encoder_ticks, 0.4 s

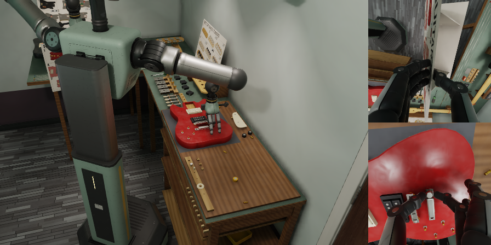R joints 36 77 -62 111 -74 -20 -96, 351 -432 78, -5 -5 -100, -81 -58 7, 15, tips 0 -17 145, 23 78 145, 0 16 146, -23 79 145. L joints 157 63 -147 118 -84 21 -3, 433 413 402, 6 5 -100, 72 69 8, 0, tips 0 9 144, 23 -6 146, 0 -6 146, -23 -6 146. Torso joints 870. Base. Camera -1059 -747 1122, 77 26 -59, 33 -94 2
2458,2919,1340,3313,1210,1817,958,15,0,-17,145,23,78,145,0,16,146,-23,79,145,3839,2761,379,3395,1093,2290,2015,0,0,9,144,23,-6,146,0,-6,146,-23,-6,146,870,0,0,2048

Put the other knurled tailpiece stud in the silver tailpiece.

2460,2922,1342,3318,1205,1820,961,20,0,-20,145,23,95,136,0,18,146,-23,95,136,3840,2761,379,3396,1092,2290,2016,0,0,-13,131,23,8,138,0,8,139,-23,8,139,870,0,0,2048
